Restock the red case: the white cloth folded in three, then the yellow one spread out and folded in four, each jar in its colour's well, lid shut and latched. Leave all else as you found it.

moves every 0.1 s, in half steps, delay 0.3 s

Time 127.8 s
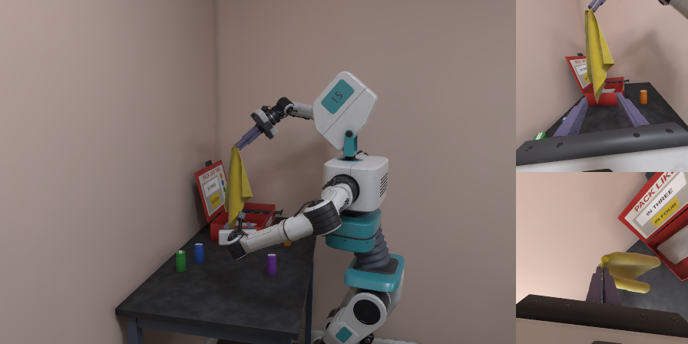C510 R475548642425564484554573541004e580519702 L478616589493508599600500507069e542576491

hold
hold
hold
hold
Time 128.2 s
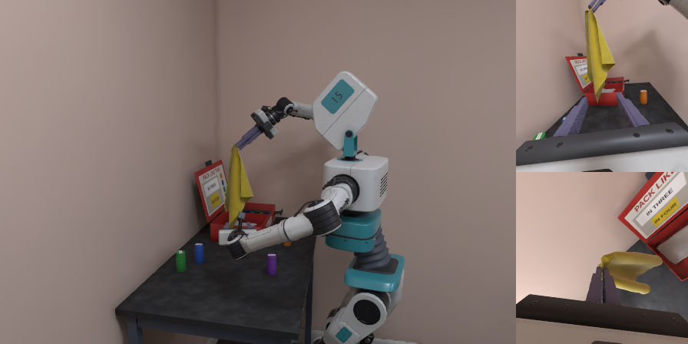C510 R475548642425564484554573541004e580519702 L478616589493508599600500507069e542576491

hold
hold
hold
hold
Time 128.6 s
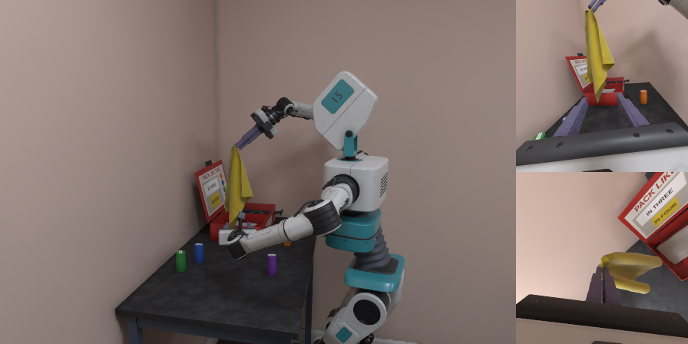C510 R475548642425564484554573541004e580519702 L478616589493508599600500507069e542576491

hold
hold
hold
hold
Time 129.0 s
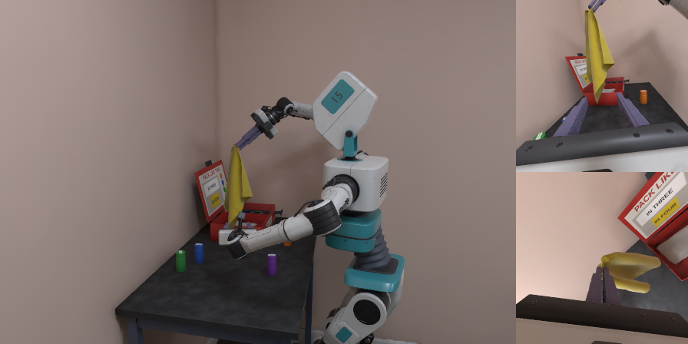C510 R475548642425564484554573541004e580519702 L478616589493508599600500507069e542576491

hold
hold
hold
hold
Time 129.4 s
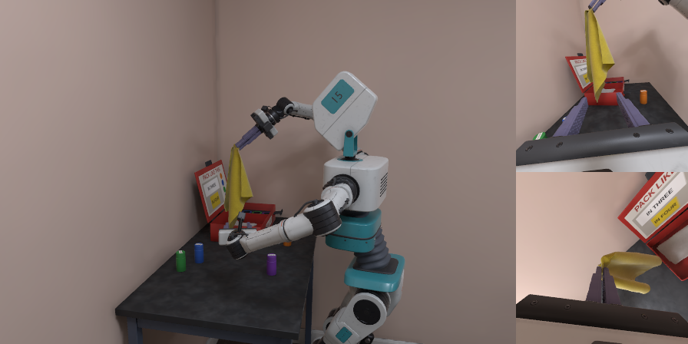C510 R475548642425564484554573541004e580519702 L478616589493508599600500507069e542576491

hold
hold
hold
hold
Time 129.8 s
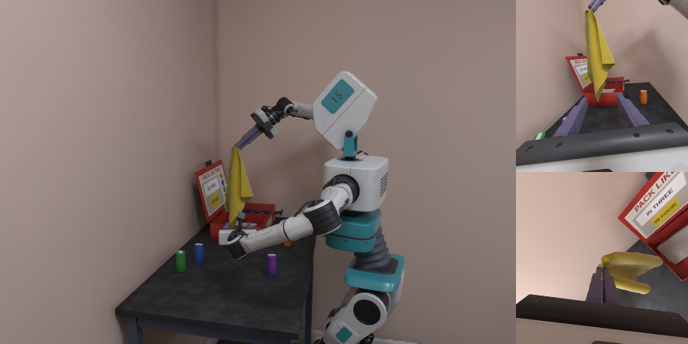C510 R475548642425564484554573541004e580519702 L478616589493508599600500507069e542576491

hold
hold
hold
hold
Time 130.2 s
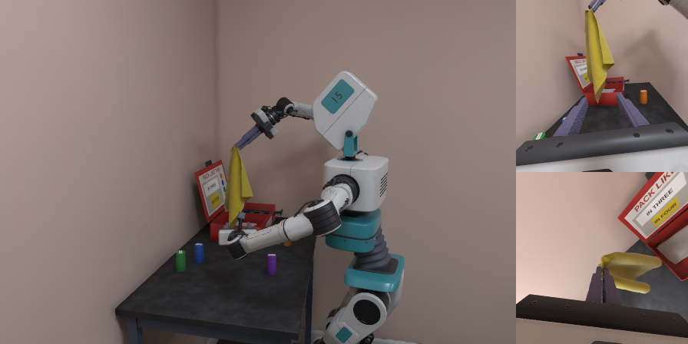C510 R475548642425564484554573541004e580519702 L478616589493508599600500507069e542576491

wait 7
L494506510500504500500
L486516522500508500500
L476528540498514500500
L469538554498518500497
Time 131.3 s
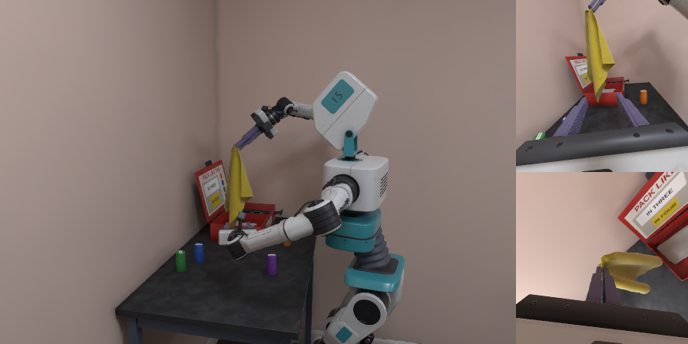C510 R475548642425564484554573541004e580519702 L478616590494508599600500506069e540577492

L463546564498522500500
L459548568498522500500e401532573
L461546566498520502500
L465540558498518502500
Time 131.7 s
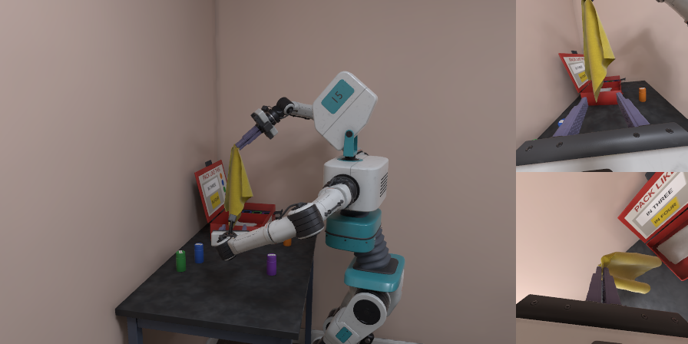C510 R475548642425564484554573541004e580519702 L472623599506509599600500494068e523583501

L474532542498514500500
L482520528500508500500
L492510514500502500497
L498504504
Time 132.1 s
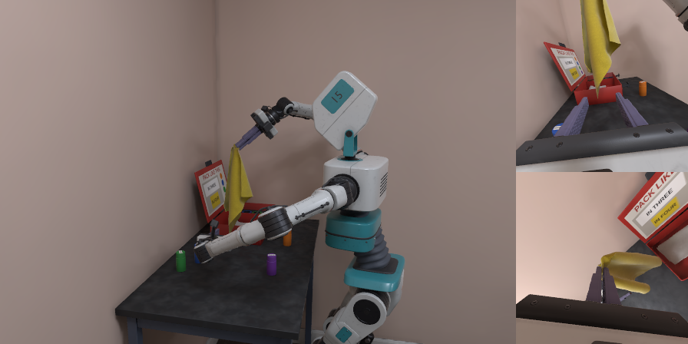C510 R475548642425564484554573541004e580519702 L464632613522510597597500478066e506590518

hold
hold
hold
hold
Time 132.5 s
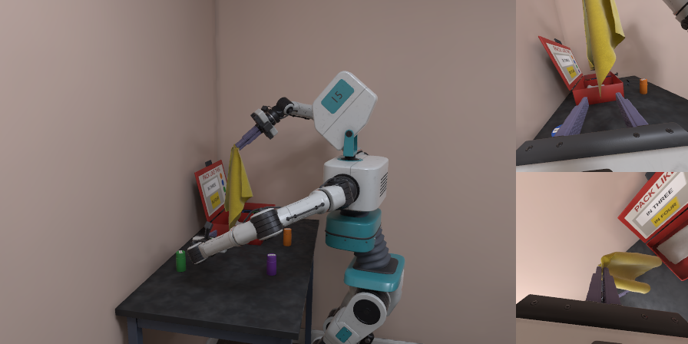C510 R475548642425564484554573541004e580519702 L463634616524510596597500476066e505591520

hold
L500506516
L500514536500500500496
L503520556
L505520570e480510536
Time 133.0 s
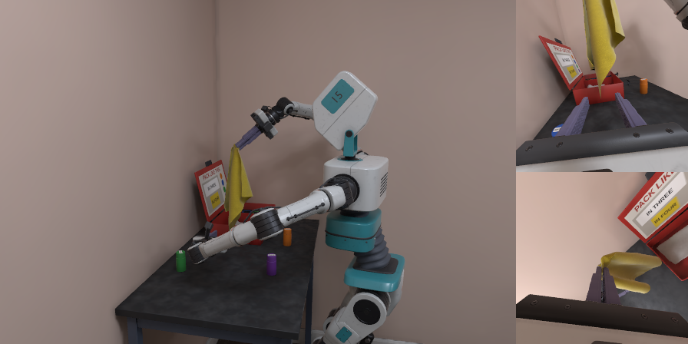C510 R475548642425564484554573541004e580519702 L462634616524510597597500476063e504591521

L511516572
L515512568
L515508562
L513506556498500500497
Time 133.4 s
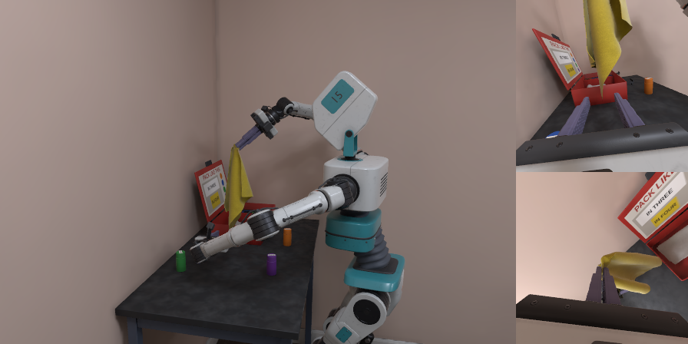C510 R475548642425564484554573541004e580519702 L463638629524510596597500475059e500594528

L510504542
L508502528
L504502514
hold
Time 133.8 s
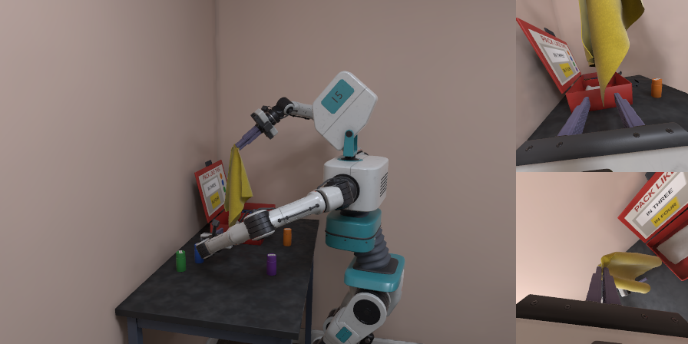C510 R475548642425564484554573541004e580519702 L467640642525510596597500475058e498596533

hold
L500500498500500500460
L500500500500500500460
L500500500500500500465
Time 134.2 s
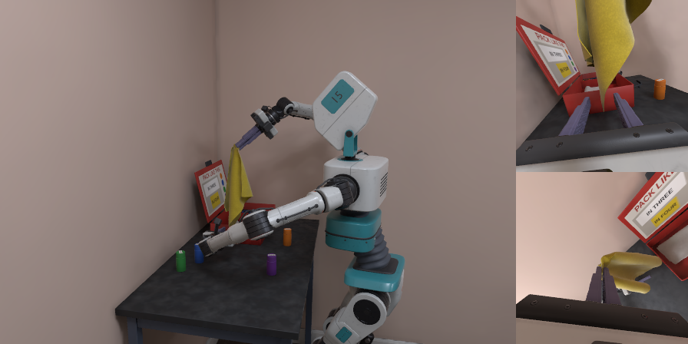C510 R475548642425564484554573541004e580519702 L467640645525511596597500475056e498596534

hold
hold
hold
hold
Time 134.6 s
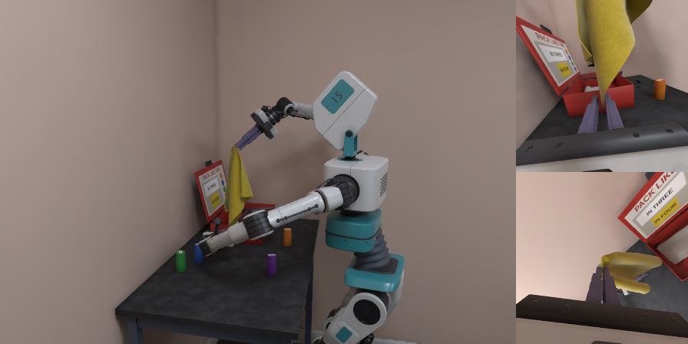C510 R475548642425564484554573541004e580519702 L467640645524511596597500475016e498596534

hold
hold
hold
hold
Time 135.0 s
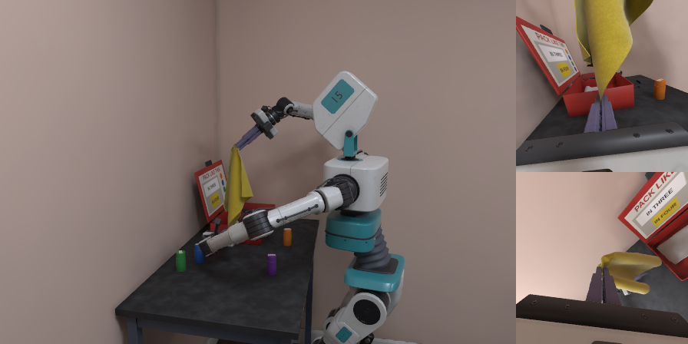C510 R475548642425564484554573541004e580519702 L467640645524511596597500475002e498596534

hold
hold
hold
hold
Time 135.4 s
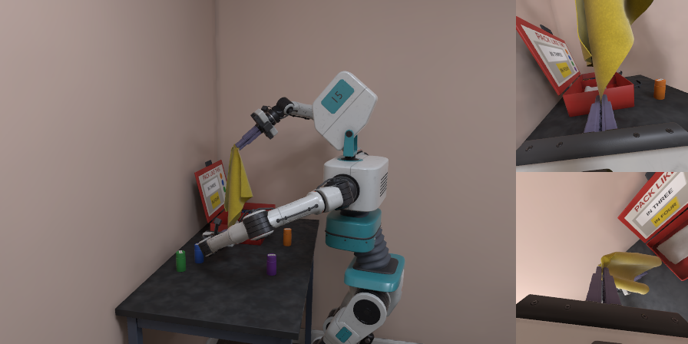C510 R475548642425564484554573541004e580519702 L467640645524511596597500475002e498596534

hold
hold
hold
hold
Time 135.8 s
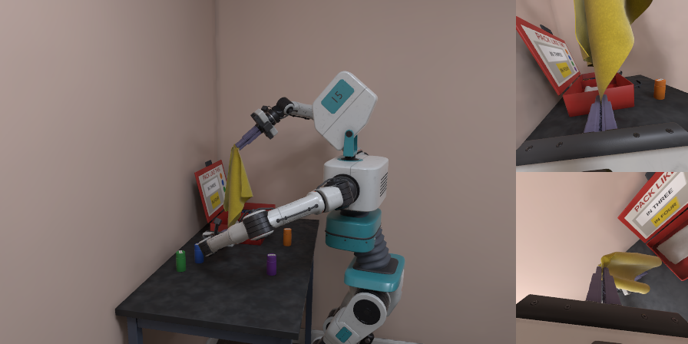C510 R475548642425564484554573541004e580519702 L467640645524511596597500475002e498596534

hold
L500490500
L500476500
L500458498
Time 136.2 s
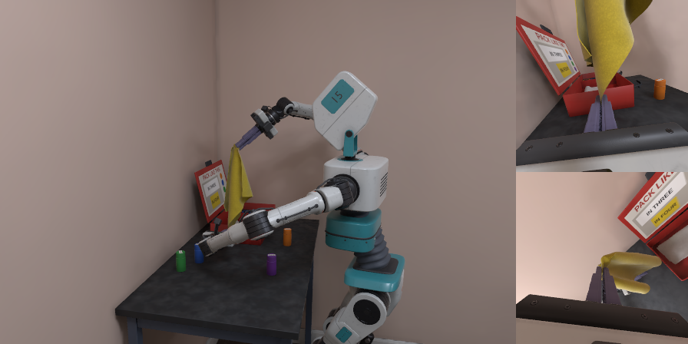C510 R475548642425564484554573541004e580519702 L467640645524511596597500475002e498596534

L498442496498498498500e504462476
R502500504 L496432488490492490500e512444460
R506502510 L494426478480486480500e520436450
R510502518e508496510 L492424464472478472500e529422442
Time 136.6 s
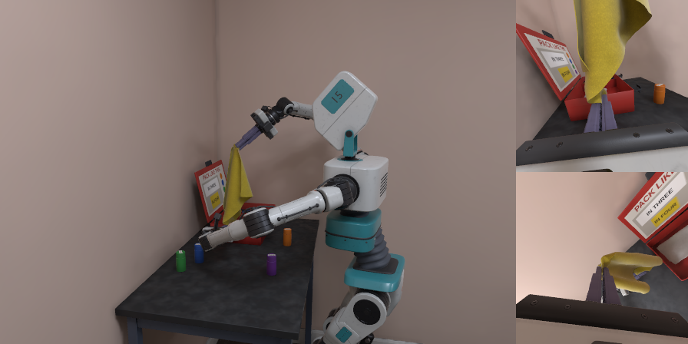C510 R475548642425564484554573541004e580519702 L467632644524511597597499476002e498591531

R512504524 L490422456466474466500
R514504526 L492424456464472466500
R512504528 L492426460466470466500
R512506528 L492424462470466466500
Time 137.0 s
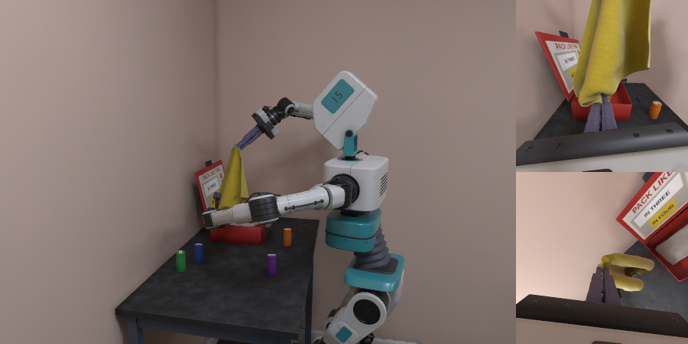C510 R476548645425564484554573541004e582519705 L465615637512527596597477494002e505575519

R514506528 L494422464470462466500
R514504530 L498420470470460466500
R514504530 L500418476470456468500e526428504
R514506530 L506418486472452470500e520432514
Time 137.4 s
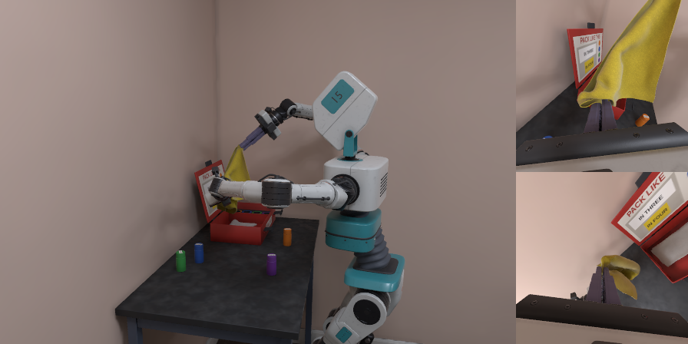C510 R479549651425564484554574541004e586520711 L464599628498548588586456526002e513561511

R516506530 L512416498476450472500e512434526
R516504530 L518416508478448474500e506430540
R514506530 L520416514478446476500e503426554
R514506530 L524416518480444478500e503424566
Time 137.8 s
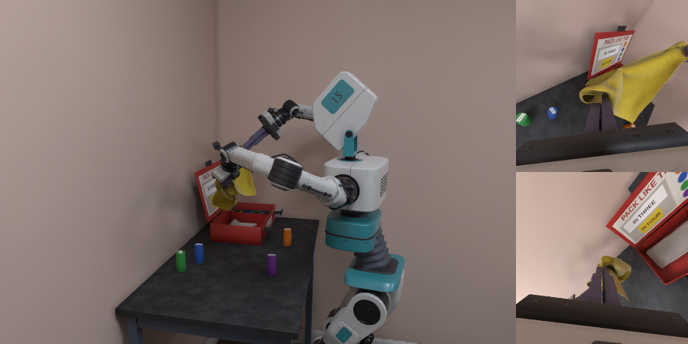C510 R483551658425564484554574541004e590522716 L465581625483567572559448562002e518547514

R514506530 L528416524484442482500e503426578
R514504530 L530418528486444486500e503432586
R514506528 L530424528486446488500e507438594
R510504522 L524440524490456490500e515448584
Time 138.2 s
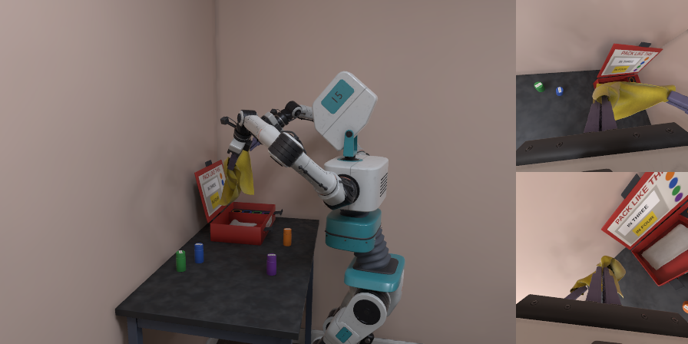C510 R486552664425564484554574541004e594524721 L470562629468580551520453586002e519530528

R506504516 L518458518494470494500
R504502506 L508478508498484496500
L502492500
L498500498500500500500
